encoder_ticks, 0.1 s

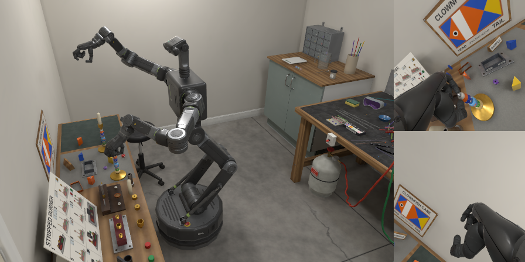R joints 111 43 -59 86 -109 80 -147, 561 -205 1382, 40 16 -90, 89 16 42, 22, tips 16 21 106, 17 72 108, 6 43 74, -10 40 66, -22 39 60. L joints 78 59 -80 119 46 -79 73, 485 248 985, 5 1 -100, -98 -18 -5, 8, tips 18 -30 106, 18 -62 108, 6 -45 65, -10 -42 58, -22 -41 52. Torso joints 325. Base. Camera 522 1670 1943, -29 -81 -51, -94 34 -1
3309,2532,1372,3031,809,2960,380,22,16,21,106,17,72,108,6,43,74,-10,40,66,-22,39,60,2941,2717,1132,3403,2569,1151,2878,8,18,-30,106,18,-62,108,6,-45,65,-10,-42,58,-22,-41,52,325,0,0,2048

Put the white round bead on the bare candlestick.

3309,2532,1372,3032,809,2961,380,22,16,21,106,16,72,108,6,43,74,-10,40,66,-21,39,60,2947,2761,1146,3410,2595,1166,2844,15,18,-25,107,17,-68,108,6,-44,69,-10,-42,61,-21,-40,55,325,0,0,2048
